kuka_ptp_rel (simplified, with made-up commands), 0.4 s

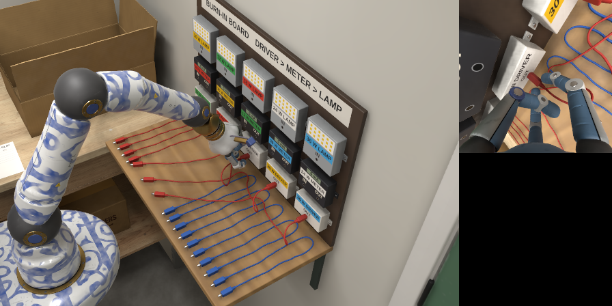R joints 16 21 23 112 -34 18 -147, 614 23 76, 56 0 -83, -83 0 -56, 29, tips 0 28 102, 17 10 146, -17 10 146. Torso joints 526. Base. Camera 25 -831 1053, 40 61 -68, 85 -53 2

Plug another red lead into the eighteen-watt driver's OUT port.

PTP_REL {A1 3.75, A2 -6.41, A3 9.36, A4 0.47, A5 10.28, A6 12.98, A7 -5.39}
